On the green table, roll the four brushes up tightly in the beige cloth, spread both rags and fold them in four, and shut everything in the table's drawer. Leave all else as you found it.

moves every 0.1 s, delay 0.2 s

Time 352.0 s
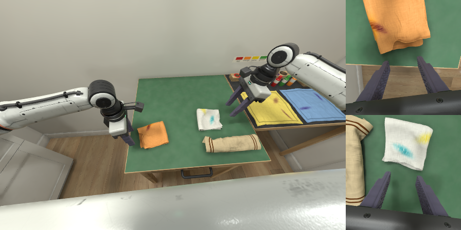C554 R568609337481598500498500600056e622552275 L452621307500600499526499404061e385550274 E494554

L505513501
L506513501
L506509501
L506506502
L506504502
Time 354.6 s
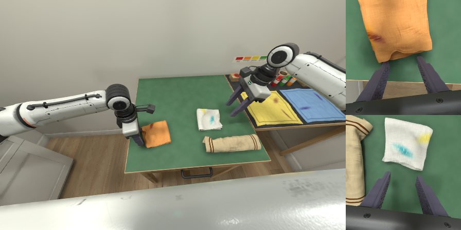C554 R568609337481598500498500600056e622552275 L459625309500600500526500404061e391551279 E494554

L506476503
L510487504
L514496505
L519501505
L525503506
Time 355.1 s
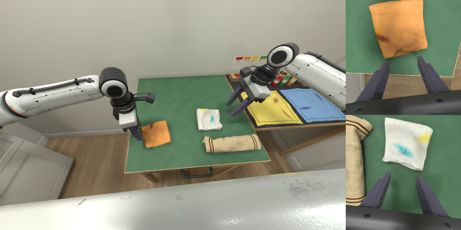C554 R568609337481598500498500600056e622552275 L463614311500600499527499404061e394548283 E494554

L531506508
L532507508
L520505505501500500500
L507502502
hold
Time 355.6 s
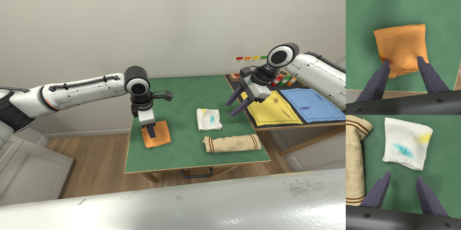C554 R568609337481598500498500600056e622552275 L478616314500600499526499404061e407550290 E494554

hold
L500506500
L499513500
L499516500
L500515500
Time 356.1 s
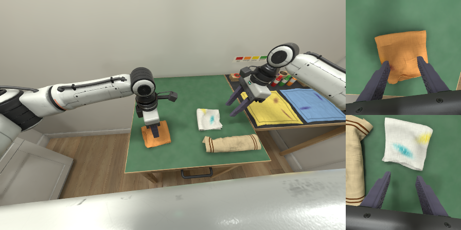C554 R568609337481598500498500600056e622552275 L478618315500600500527500404061e407552290 E494554

L500513500
L500510500
L500509500
L499508499
L495504494500501500500e494498498
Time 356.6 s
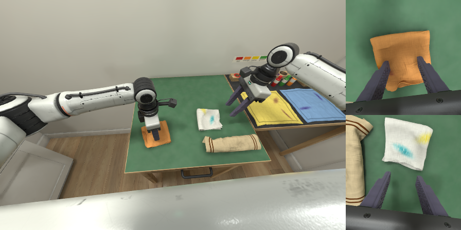C554 R568609337481598500498500600056e622552275 L478626315500600500527500404061e408555289 E494554

L491501490500503500500
L489500489500504500500
L488500488500504500500
L488500488500503500500
L489500488499503500500
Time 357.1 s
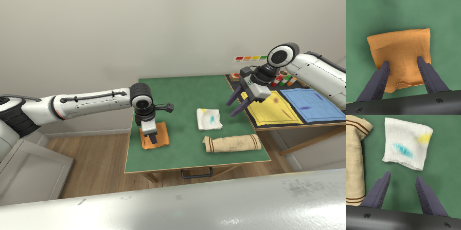C554 R568609337481598500498500600056e622552275 L474627311500600500522500402061e402554287 E494554

L489500488499504500500
L489500488500504500500
L489500489500503500500
L489500489500503500500
L489500489500504501500
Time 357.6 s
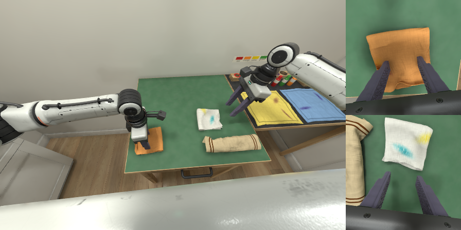C554 R568609337481598500498500600056e622552275 L468627304500600500516500401061e395554282 E494554

L488500488500504501500
L488500488499503500500
L489500488499503500500
L489500489500504500500
L490499489500504500500
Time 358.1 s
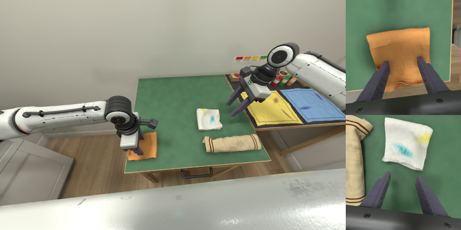C554 R568609337481598500498500600056e622552275 L461627298500600500509500400061e389553277 E494554

L494495493
L498490498
L500487500
L500487500
hold
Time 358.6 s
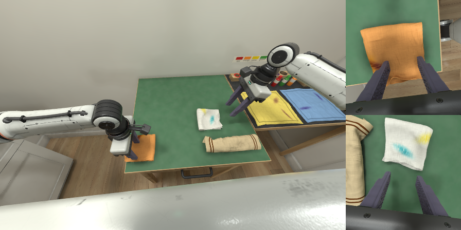C554 R568609337481598500498500600056e622552275 L458624294500600500505500400061e386551275 E494554

L500498500
hold
hold
L500504501
L500508501
L500509500
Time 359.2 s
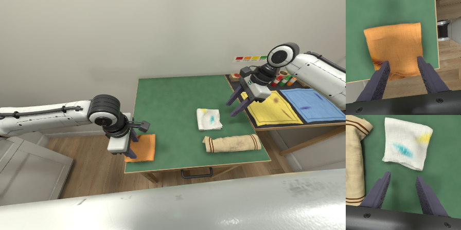C554 R568609337481598500498500600056e622552275 L458621294500600500505500400061e386550275 E494554

L500509499
L500509500
L499508500
L497505500
L495502499
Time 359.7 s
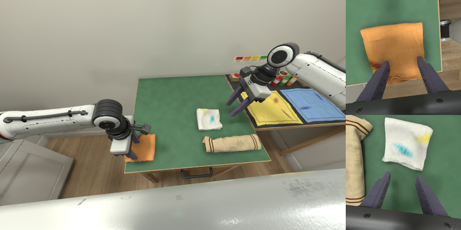C554 R568609337481598500498500600056e622552275 L458626294500600500505500400061e386552274 E494554

L494500499
L493500499
L493500499
L494499499
L497494500
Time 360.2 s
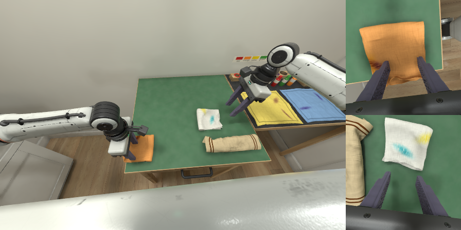C554 R568609337481598500498500600056e622552275 L455627294500600500505500400061e383552272 E494554

L499489500
L500487500e499491502
L500486500500500499500
L497487500500499495500
L493489500501499490500
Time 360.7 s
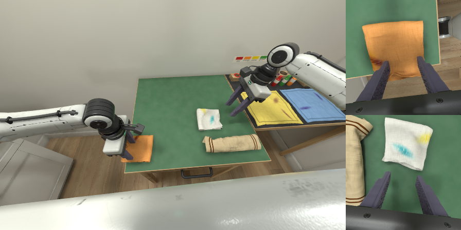C554 R568609337481598500498500600056e622552275 L454622293500600500505500400061e382549271 E494554

L492489499501499487500
L492489499500499487500
L492489499500500487500
L493490500501500488500
L496494500501499492500
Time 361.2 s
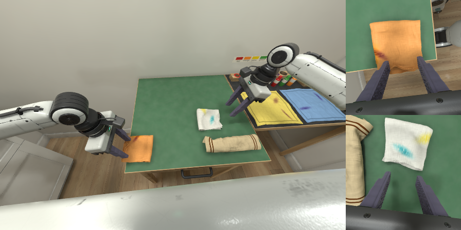C554 R568609337480598500498500600056e622552275 L450616293520598501507500400061e370545254 E494554

L498498500
hold
hold
L496500500495496497497
L492500499491492493500
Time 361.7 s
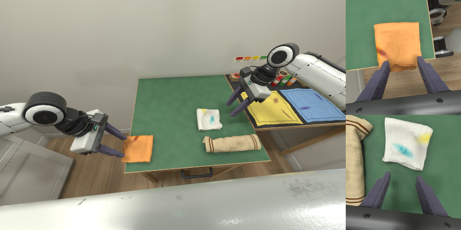C554 R568609337481598500498500600056e622552275 L448614293529596502507500400061e367543248 E494554

L490501499490490492500
L490500499490490492500
L490500500490490491500
L491500500490491491500
L491500500490491492500
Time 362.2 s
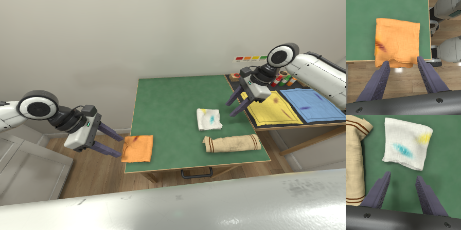C554 R568609337481598500498500600056e622552275 L444614293542590492521482404061e365543242 E494554

L492500499490490492497
L493500499490490492500
L493500499490491492497
L493500499489491492500
L494500500489490492497
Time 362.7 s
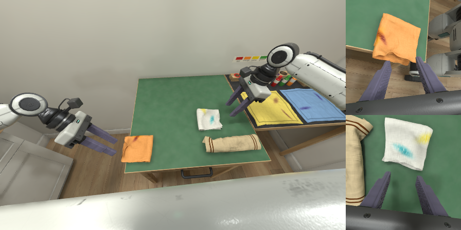C554 R568609337481598500498500600056e622552275 L439614293559580485533459415052e364543239 E494554

L495501500490490492500
L496501499490491492497
L497500499490491492500
L498500500490490492497
L498501500490490492500
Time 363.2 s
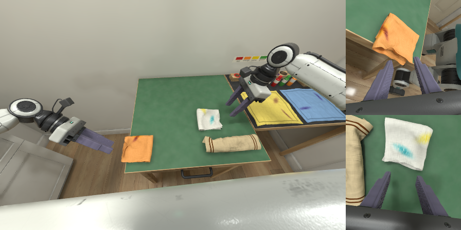C554 R568609337481598500498500600056e622552275 L436614292573565482539437433046e364545237 E494554

L498502500490491492500
L499503500491492492500
L499505500491491492500
L499506500490491493500
L499507500490491493500
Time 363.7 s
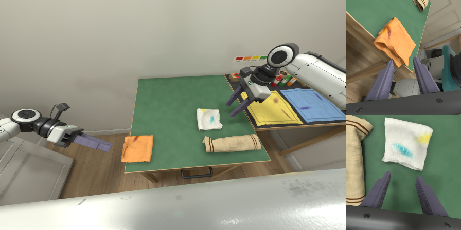C554 R568609337481598500498500600056e622552275 L436615292585550485538420453043e365548236 E494554

L499507500491491492500e501504502
L499508500491491492500
L499508501491491492500
L500508499490491492500
L500508500490491493500e503513496
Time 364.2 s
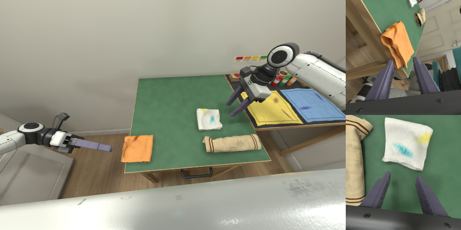C554 R568609337481598500498500600056e622552275 L435619292594534493532408476043e366551237 E494554

L499507500491491493500e503515494
L500506500491491492500e504517490
L501505500491492493500e505519488
L503505500494495496500e504514491
L507505501e503508496
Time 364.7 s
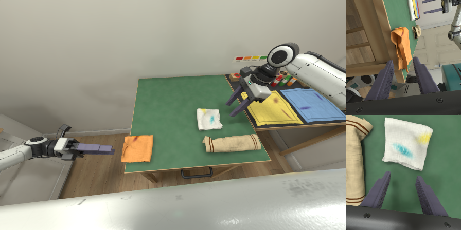C554 R568609337481598500498500600056e622552275 L435622292598521503521402495043e367558234 E494554

L511504501e503507497
L512503501e503507497
L508501500
hold
hold
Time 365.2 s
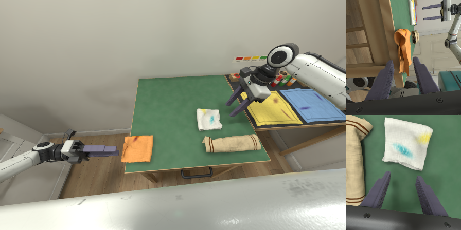C554 R568609337481598500498500600056e622552275 L439625293598517507517402502043e369564231 E494554

L500500500
L501500500
L505500501
L508501501
L510501501e502506497
L510500500e502507495
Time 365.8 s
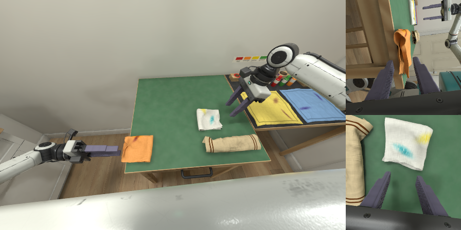C554 R568609337481598500498500600056e622552275 L441625293598518507517402501043e369565231 E494554

L510500500e502505497
L510500501e502504498
L506496501e501502497
L502492500e499498495
L500490500e498496495
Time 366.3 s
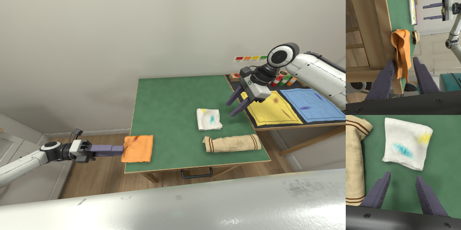C554 R568609337481598500498500600056e622552275 L447625293598518507517402501043e370567230 E494554

L500489500e497496496
L500490500e497495496
L501490500e498497496
L503493500e500501496
L506497500e502504497
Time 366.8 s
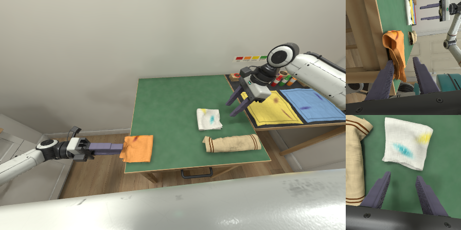C554 R568609337481598500498500600056e622552275 L447619293598518507518402501043e369565227 E494554

L507500501e503505498
L507500501e502504498
L507499500e502505498
L507499500e502505498
hold
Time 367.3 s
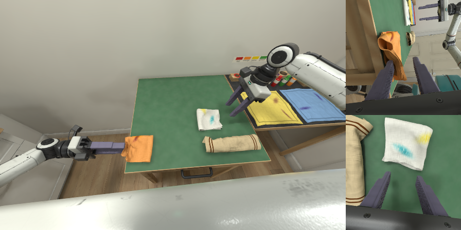C554 R568609337481598500498500600056e622552275 L450618293598518507518402501043e370567226 E494554

hold
hold
L501501500500500505497
L502502500500500511500
L502501500499500513500
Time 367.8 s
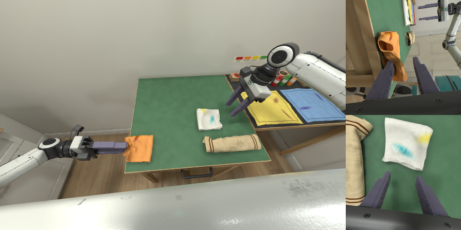C554 R568609337481598500498500600056e622552275 L451617293598518507517402501043e370568226 E494554

L502501501499500513500
L502502501499500513500
L501502500499500513500
L501502499499500513500
L502502500499500513500
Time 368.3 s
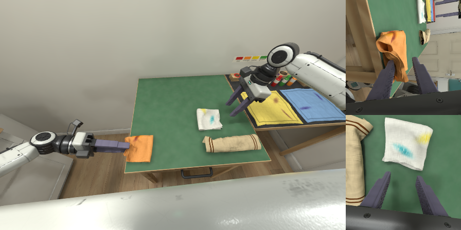C554 R568609337481598500498500600056e622552275 L453619294590542506542409503040e366558226 E494554

L502502500499500512500
L501502500499500512500
L501503500499500513500
L502502500499500513500
L502502500499500512500
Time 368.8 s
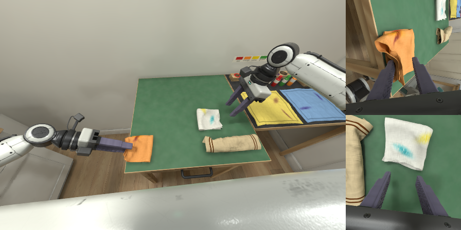C554 R568609337481598500498500600056e622552275 L453620294577563505563422504040e365554229 E494554

L501502500499500511500
L501502500499500511500
L502503500499500511500
L501502500499500511500
L501502500499500511500
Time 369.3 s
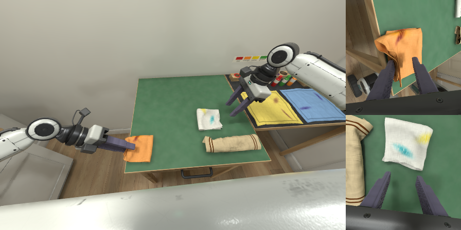C554 R568609337481598500498500600056e622552275 L454621294561579504579439506040e366556234 E494554

L501503500499500511500
L501502500499500511500
hold
L500500500500500502500
hold
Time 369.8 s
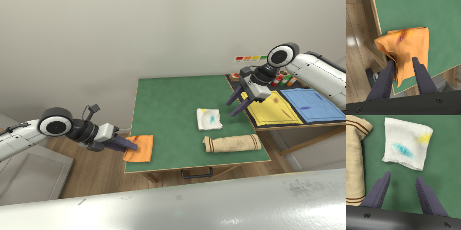C554 R568609337481598500498500600056e622552275 L455622294544590503590456507040e369560242 E494554

hold
L499501500500500500497
L498502500
L497502500
L497501499
